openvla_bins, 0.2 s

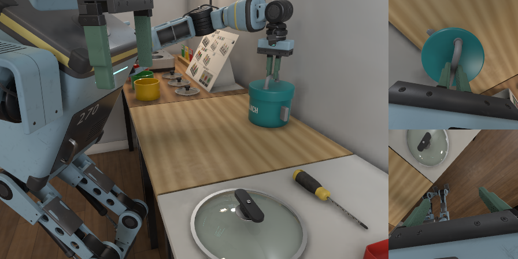R -93 -86 398, 2 90 43, -26 42 -87, 110. L 278 -194 1014, 2 90 44, -80 -25 54, 13. Base. Camera 438, -2 -90 -43

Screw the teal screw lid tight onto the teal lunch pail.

128 128 128 128 128 128 255 128 128 128 129 198 161 1 128 128 128
